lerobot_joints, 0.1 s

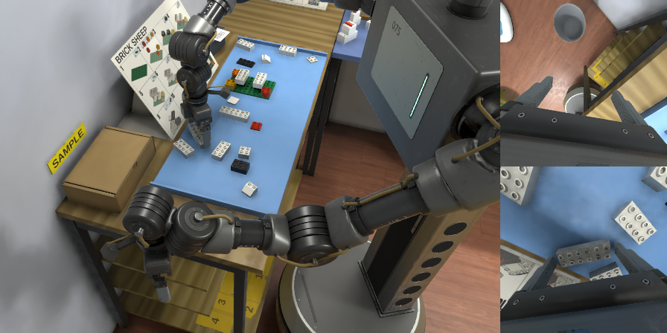R joints 82 40 -113 90 -63 -6 123, 516 -330 37, 0 0 -100, -29 96 0, 109. L joints 42 -9 1 69 -18 -113 22, 638 162 112, 0 0 -100, 0 -100 0, 110. Torso joints 801. Base. Camera 562 614 927, -14 -65 -75, -98 18 3
{"right_j1.pos": 82.4, "right_j2.pos": 39.6, "right_j3.pos": -112.7, "right_j4.pos": 89.8, "right_j5.pos": -62.6, "right_j6.pos": -5.7, "right_j7.pos": 123.2, "right_grip.pos": 99, "left_j1.pos": 42.5, "left_j2.pos": -8.8, "left_j3.pos": 0.8, "left_j4.pos": 69.4, "left_j5.pos": -18.1, "left_j6.pos": -113.2, "left_j7.pos": 22.1, "left_grip.pos": 100, "t1.pos": 801.0, "forward.pos": 0.0, "left.pos": 0.0, "turn_left.pos": 0.0}

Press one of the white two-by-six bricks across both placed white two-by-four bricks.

{"right_j1.pos": 81.4, "right_j2.pos": 39.2, "right_j3.pos": -112.8, "right_j4.pos": 88.9, "right_j5.pos": -61.8, "right_j6.pos": -6.2, "right_j7.pos": 122.8, "right_grip.pos": 99, "left_j1.pos": 42.5, "left_j2.pos": -8.8, "left_j3.pos": 0.8, "left_j4.pos": 69.5, "left_j5.pos": -18.1, "left_j6.pos": -113.2, "left_j7.pos": 22.1, "left_grip.pos": 100, "t1.pos": 801.1, "forward.pos": 0.0, "left.pos": 0.0, "turn_left.pos": 0.0}
